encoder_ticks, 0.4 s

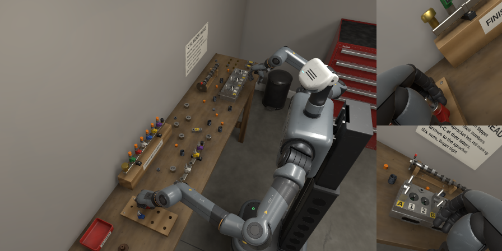R joints -46 55 58 118 -109 72 -169, 342 -522 160, 1 1 -100, 92 -40 0, 36, tips 17 21 123, 26 73 125, 6 73 124, -13 40 66. L joints 15 71 -26 99 50 -41 30, 621 423 41, 13 0 -99, -99 4 -13, 26, tips 17 -23 123, 25 -65 125, 6 -66 124, -13 -41 66. Torso joints 665. Base. Camera 211 963 1194, 26 -66 -71, -93 -36 0
1523,2670,2704,3396,803,2864,121,36,17,21,123,26,73,125,6,73,124,-13,40,66,2214,2858,1750,3178,2617,1578,2386,26,17,-23,123,25,-65,125,6,-66,124,-13,-41,66,665,0,0,2048

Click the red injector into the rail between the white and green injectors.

1523,2670,2704,3396,803,2864,121,36,17,20,123,26,72,125,6,74,124,-13,40,67,2214,2859,1750,3178,2617,1578,2386,11,18,-38,120,24,-58,123,6,-58,122,-13,-41,61,665,0,0,2048
